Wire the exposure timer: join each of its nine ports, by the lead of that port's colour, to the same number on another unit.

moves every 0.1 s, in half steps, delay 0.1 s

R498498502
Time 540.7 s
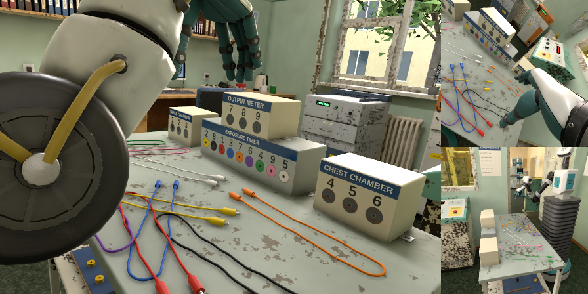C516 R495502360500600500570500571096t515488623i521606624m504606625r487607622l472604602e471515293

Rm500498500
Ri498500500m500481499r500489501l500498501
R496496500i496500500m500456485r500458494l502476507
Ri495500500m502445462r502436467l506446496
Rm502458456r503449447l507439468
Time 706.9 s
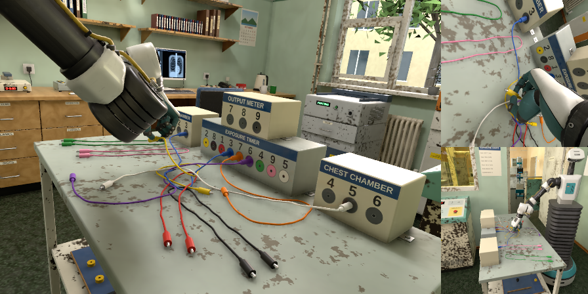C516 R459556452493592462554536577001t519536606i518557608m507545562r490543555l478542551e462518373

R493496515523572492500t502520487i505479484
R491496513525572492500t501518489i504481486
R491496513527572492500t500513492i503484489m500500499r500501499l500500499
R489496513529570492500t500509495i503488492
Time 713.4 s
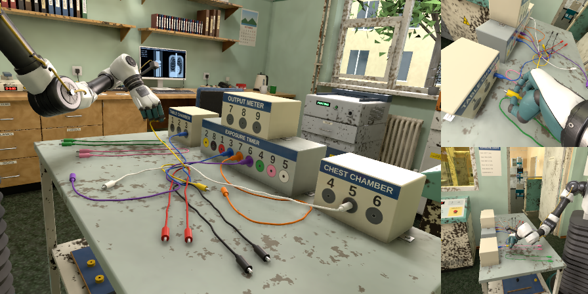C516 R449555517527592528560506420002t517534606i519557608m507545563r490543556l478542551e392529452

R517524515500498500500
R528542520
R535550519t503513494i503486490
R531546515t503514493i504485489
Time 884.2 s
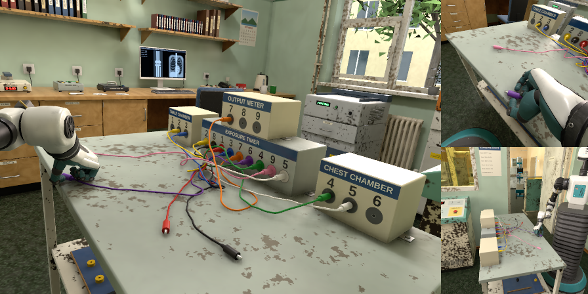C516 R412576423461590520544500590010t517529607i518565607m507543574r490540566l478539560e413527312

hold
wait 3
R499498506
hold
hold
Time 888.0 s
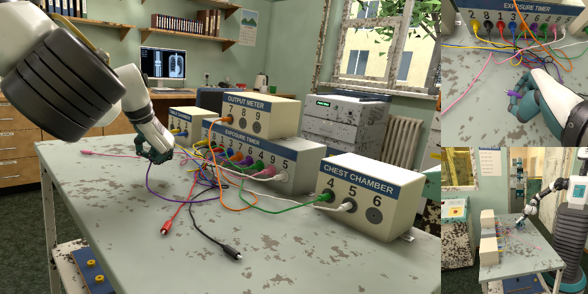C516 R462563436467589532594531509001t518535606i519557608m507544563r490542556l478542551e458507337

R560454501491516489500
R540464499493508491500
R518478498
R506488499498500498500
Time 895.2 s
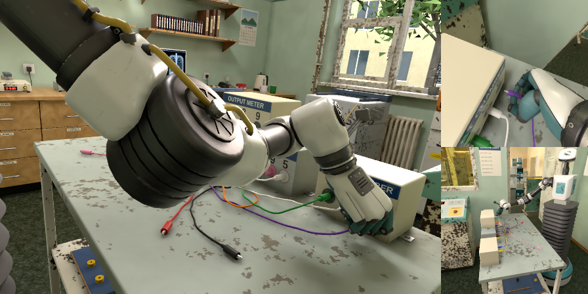C516 R571567375519590539560521423001t518535606i519557608m507544563r490542556l478542551e490516317

hold
R498496500
R502498502498502500500
R508498505498504500500
R509498507500504502500
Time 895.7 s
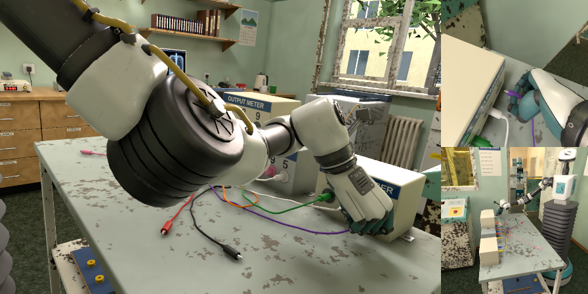C516 R571567375519590538560520423001t518535606i519557608m507544563r490542556l478542551e490516318

R511498507500504502500
R511498507500504500500
R509498507
R505494506
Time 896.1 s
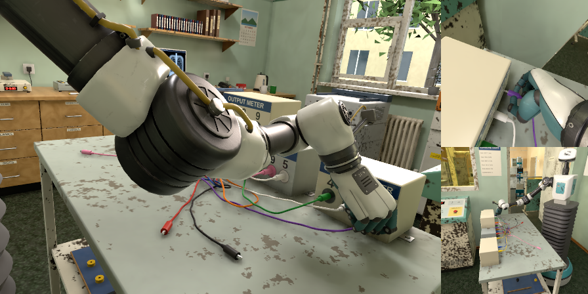C516 R574568377519591537557521421001t518535606i519557608m507544563r490542556l478542551e490516323

R502492504
R502488504
R502488504
R502492504
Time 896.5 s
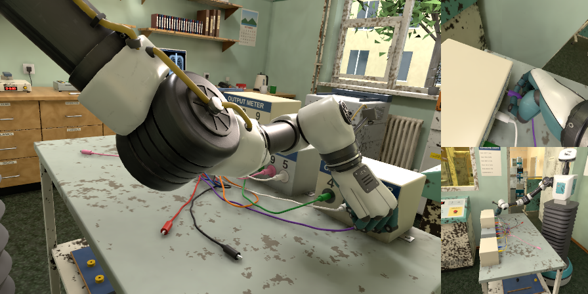C516 R574567378520591537557520420000t518535606i519557607m507544563r490542556l478542551e489516325

R504494504
R505494506500502500500
R507492511498506500500
R511490513498508500500
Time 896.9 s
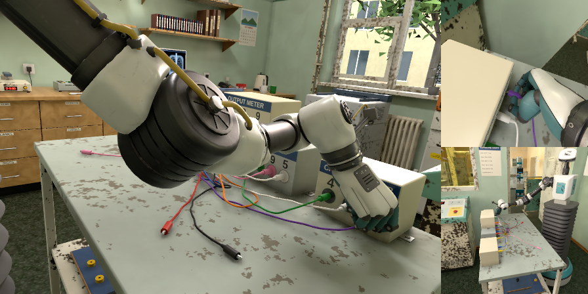C516 R575567378520591537556520420000t517535606i519557608m507544563r490542556l478542551e489516326

R513492515
R513492515500502500500
R513492515
R513490515
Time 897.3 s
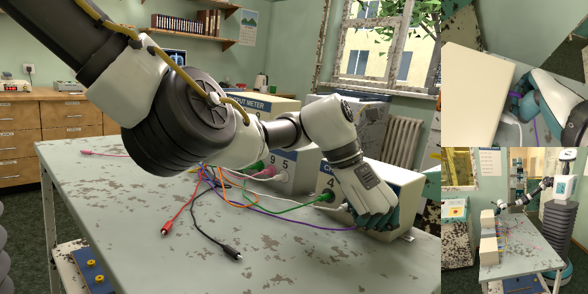C516 R576567378520592535553520417000t515536605i518557608m507544563r490542556l478542551e489515332

hold
hold
hold
R509490515500502502500
R509488517496506506500
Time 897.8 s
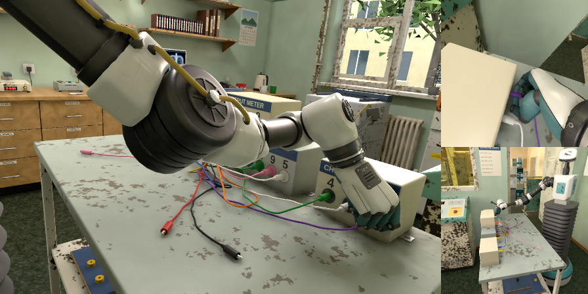C516 R576567379520592535552520417000t513536605i518557608m507544563r490542556l478542551e489515333

R510488519493510507500
R508488519493508509500
R505488514497504506500
R507488515
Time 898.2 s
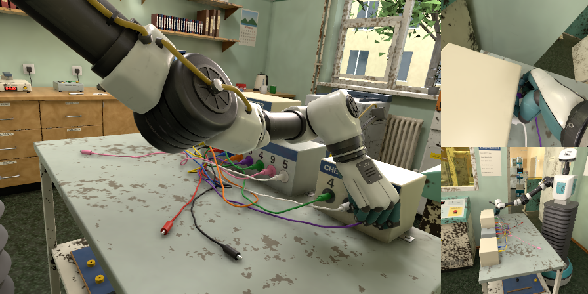C516 R577567379517594529546519413000t513536605i518557608m507544563r490542556l478542551e490511341

hold
hold
R509488515
R509488517
hold
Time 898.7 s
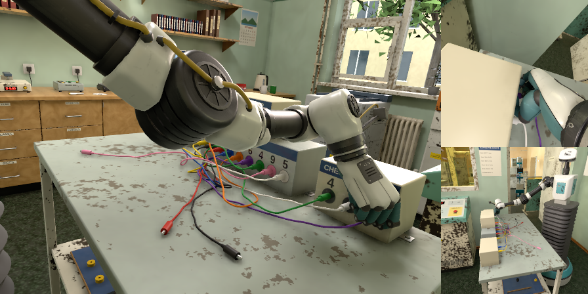C516 R577567379516594529545519413000t513536605i518557608m507544563r490542556l478542551e490511343

hold
R499490508
R490490501
R490492501
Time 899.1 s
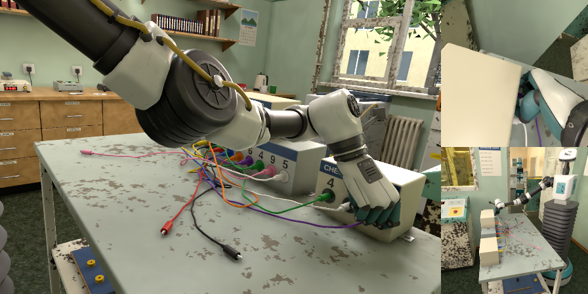C516 R577567379517594529545519413000t513536605i518558608m507544563r490542556l478542551e490511342

hold
R494492503500500500500
hold
hold
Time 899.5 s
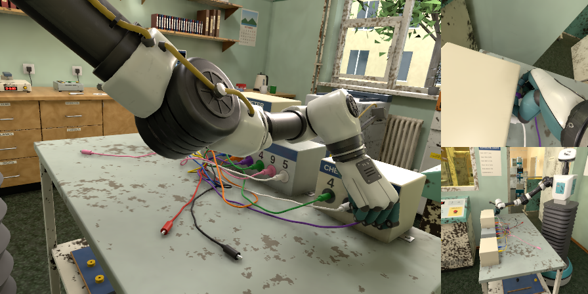C516 R576566379517594530546519413000t515536606i519557608m507544563r490542556l478542551e490512339

R496496500
hold
hold
hold
R496496498
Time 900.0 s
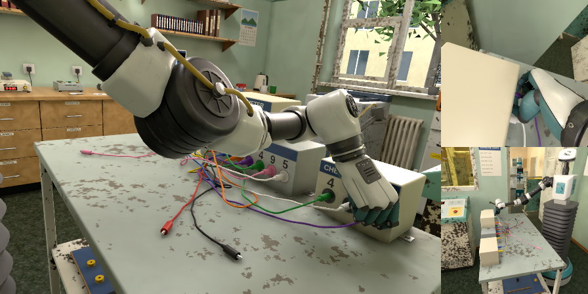C516 R576567379517594530546519413000t516536606i519557608m507544563r490542556l478542551e490512339

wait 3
Rt503517490i504483489
Rt501505497i501494497
Rt500499500i500501500
Rt500497500i500503500
Rt500494501i499506499m500500501
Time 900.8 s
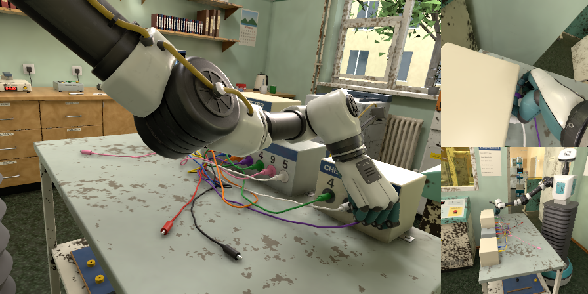C516 R576566379517594530546519413002t515534606i518559608m507544563r490542556l478542551e490512339

Rt501492501i499507499m500499505r500498503l500500503
Rt502494500m500498507r500498506l501498505
Rt502499500i500502500m500499507r500498505l501498506
R498494500m499500506l500499503
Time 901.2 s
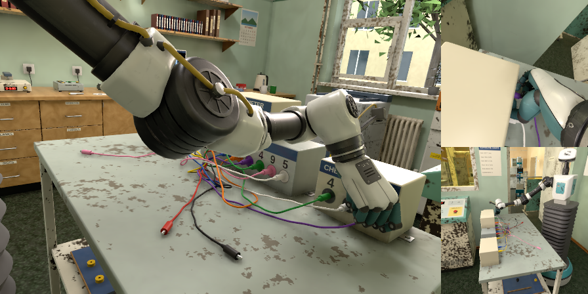C516 R576567379517594530546519413012t516527607i517565607m507543567r490541559l478541554e490512339

Rr500500502l500500502
Rt500501500m500501503r500500502l500500502
hold
Rr500500502
R496490500r500500502
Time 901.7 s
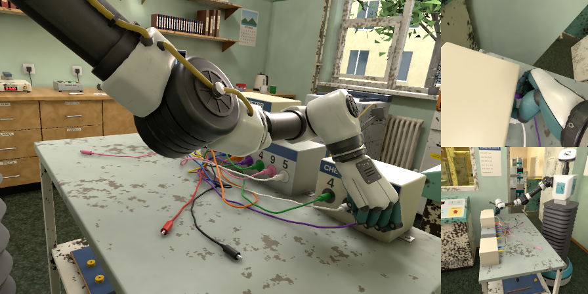C516 R576567379517594530546519413011t517528607i518565608m506544574r490540563l478540558e490512339

R494482499l501499501
R491468493r500500502
R487456485
R480436474
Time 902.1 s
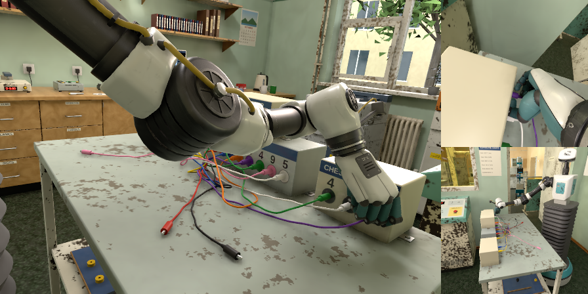C516 R575563379517594530546519413011t517529607i518565608m507544574r490540566l479539559e490512337

R473426466
R459432458
R449450458
R451466464
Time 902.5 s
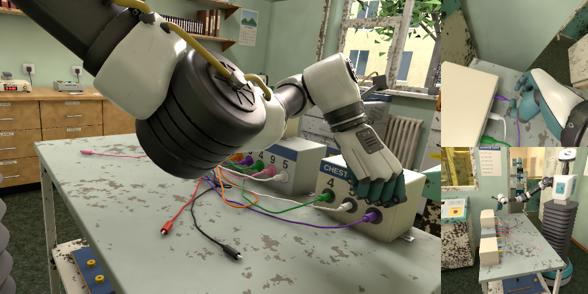C516 R569551372517594530546519413011t517529607i518565608m507544574r490540566l479539560e495510322

R464478473
R479488486
hold
hold
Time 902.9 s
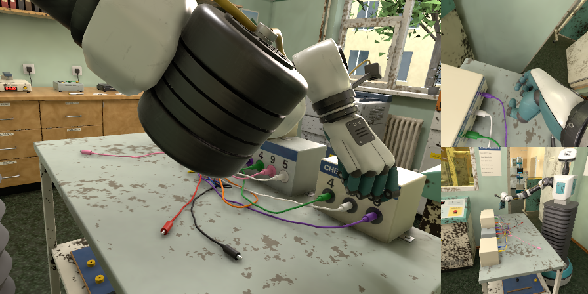C516 R563547367517594530546519413011t517529607i518565608m507544574r490540566l479539560e499503307

hold
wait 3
R498498500
hold
hold
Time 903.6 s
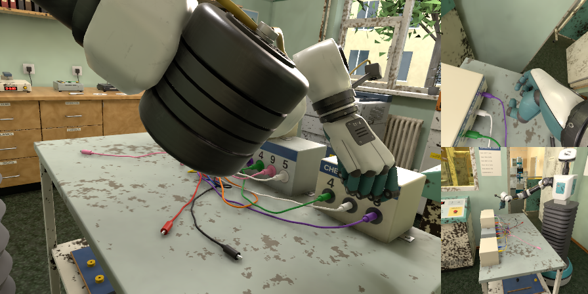C516 R563547368517594530546519413011t517529607i518565608m507544574r490540566l479539560e499503307

hold
B500501500
B502505496
B506514490
B511525482
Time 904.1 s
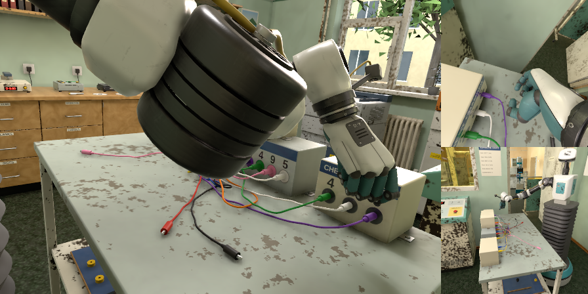C516 R563548367517594530545520413011t517529607i518565608m507544574r490540566l479539560e498503307

B516535476
B520543469
B524550464
B526555460
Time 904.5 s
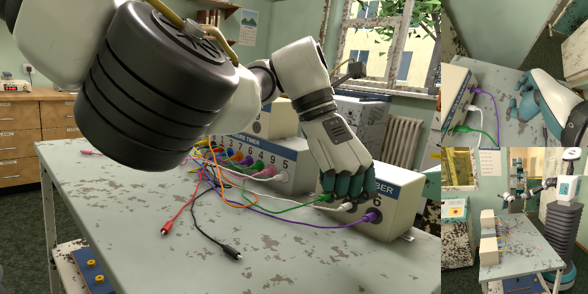C516 R552547365519594528539519410011t517529607i518565608m507544574r490540566l479539560e486503309

B529560457
B530563454
B531565452
B531564453
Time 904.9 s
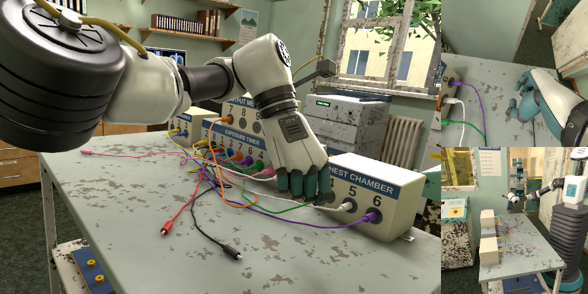C516 R536547362522594526527519406011t517529607i518565608m507544574r490540566l479539560e464503315

B530562455
B528559457
B526554460
B523547465
